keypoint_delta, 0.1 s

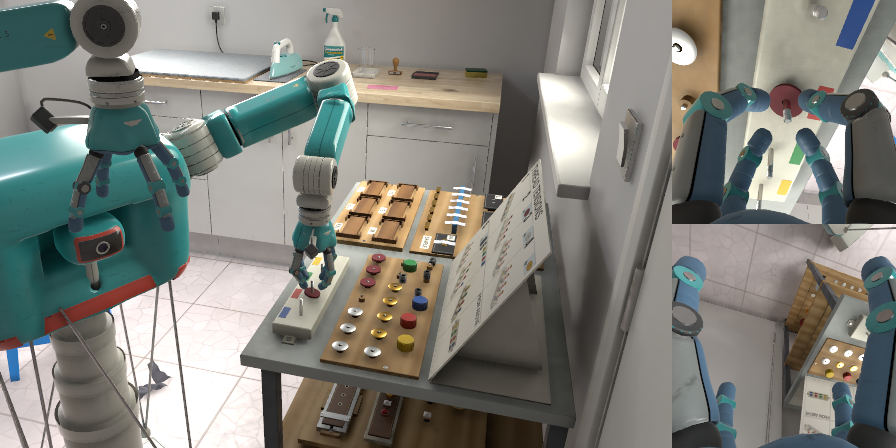R -245 293 678, 0 100 0, 67 0 75, 126, tips 0 -73 123, 72 0 123, 0 72 123, -72 0 123. L -34 587 1009, -1 100 1, -72 -1 -69, 33, tips 0 23 123, 23 0 123, 0 -23 123, -23 0 123. Base. Camera 1450, 1 42 91, 100 -2 0

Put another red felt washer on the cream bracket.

R500500500500500501500500501 L520476519493501494505501506t500504500i505500500m500495500r495500500
